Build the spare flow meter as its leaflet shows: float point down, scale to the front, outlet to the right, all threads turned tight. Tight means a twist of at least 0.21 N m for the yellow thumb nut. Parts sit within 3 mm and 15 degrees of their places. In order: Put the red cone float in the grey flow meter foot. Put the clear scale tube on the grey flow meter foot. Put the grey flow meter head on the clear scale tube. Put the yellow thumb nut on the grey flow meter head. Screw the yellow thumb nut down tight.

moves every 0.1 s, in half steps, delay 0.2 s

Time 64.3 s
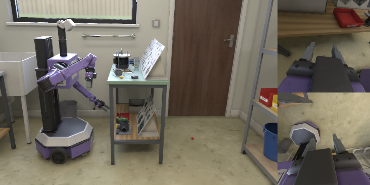C518 R412624642491600500503500400060e352602600 L418747838583550477474500404060e319655836

R500452500e500450500 L500450500e500452498
R500450500e500450500 L500448500e500450500
R500450500e500450500 L500448500e500448500
R500448500e500450500 L500450500e502448500
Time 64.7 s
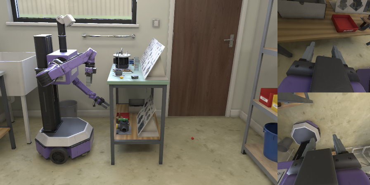C518 R412616642491600500503500400060e352593600 L418738838583550477474500404060e319647836

R500446500e500448500 L500448500e500448500
R500448500e500448500 L500448500e500448500
R500450500e500448500 L500448500e500448500
R500448500e500448500 L500448500e500448500
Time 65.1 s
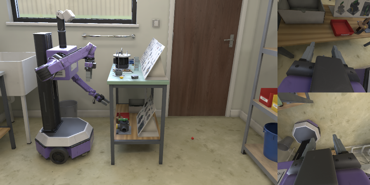C518 R412606642491600500503500400060e352584600 L418729838583550477474500404060e319637836

R500446500e500448500 L500448500e500448500
R500448500e500448500 L500448500e500450500
R498450500e500450500 L500450500e502450500
R500448500e500448500 L500448500e500450500
